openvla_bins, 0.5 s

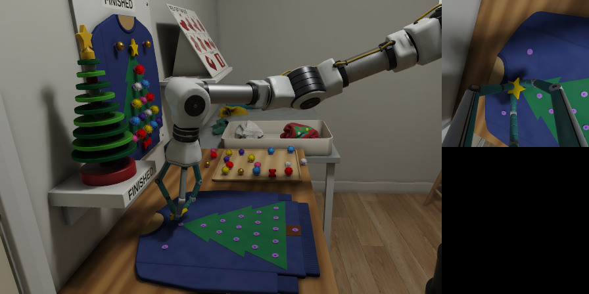R -109 165 809, -14 91 38, 94 24 -24, 17, tips 0 -9 196, 16 7 199, -18 5 198. Base. Camera 1281, -6 -94 -32

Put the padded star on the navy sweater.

132 131 126 127 91 116 4 128 127 129 128 129 127 129 128 128 128 128 128
